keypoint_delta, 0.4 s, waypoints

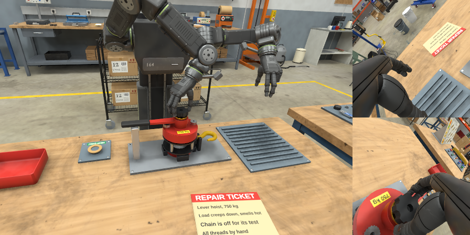R 32 324 632, 0 100 0, -81 0 -58, 53, tips 13 6 105, 20 72 105, 5 71 106, -8 34 55, -18 33 50. L 326 255 702, 0 100 0, -7 0 100, 81, tips 13 11 103, 20 -89 104, 5 -90 105, -9 -33 56, -18 -33 50. Base. Camera 508, 2 49 87, 100 -4 0

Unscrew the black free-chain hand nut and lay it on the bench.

R500500499480501493517501509t500504500i500495500m500496500r500499500l500500500 L499500500501499500501500500t500500500i500500500r500500500l500500500 B500500500
